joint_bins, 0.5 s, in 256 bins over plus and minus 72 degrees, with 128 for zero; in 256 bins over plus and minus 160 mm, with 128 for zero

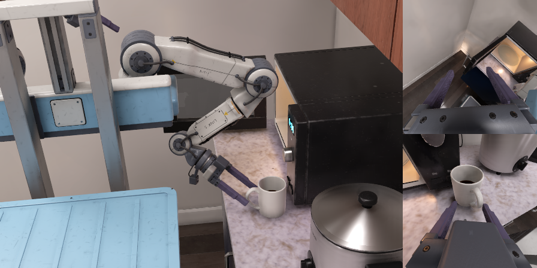R joints 88 102 137 27 -110 28, 185 -447 51, -41 -73 -54, -87 48 0, 62. L joints -17 6 134 85 34 87, 627 -60 424, 31 -67 -67, -66 -66 36, 80. Torso joints 978. Camera -1044 -290 975, 87 -2 -50, -7 -100 -7

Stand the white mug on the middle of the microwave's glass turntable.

112 125 126 139 139 137 60 128 128 128 128 128 128 255 128
